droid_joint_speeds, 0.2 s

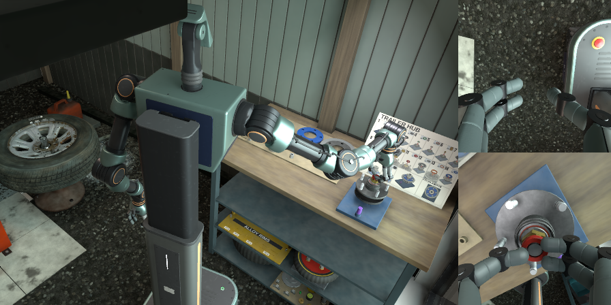R joints 26 55 59 48 -95 109, 453 -653 1001, 1 -1 -100, -70 -72 0, 12, tips 0 -15 127, 12 14 128, -12 14 128. L joints -32 8 72 0 -41 89, 102 332 592, -1 12 -99, -8 -99 -12, 30, tips 0 24 145, 12 -23 147, -12 -23 147. Torso joints 822. Base. Camera -902 -478 2028, 74 27 -62, 38 -92 6

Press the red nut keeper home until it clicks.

[-0.03, 0.01, 0.05, 0.02, -0.01, 0.03, 1.00, 0.000, 0.051, -0.034, 0.000, -0.044, -0.024, 0.000, -0.044, -0.024, 0.00, 0.01, -0.01, 0.02, 0.01, -0.01, 0.76, 0.000, 0.000, 0.000, 0.000, 0.000, 0.000, 0.000, 0.000, 0.000, -0.001, 0.000, 0.000, 0.00]
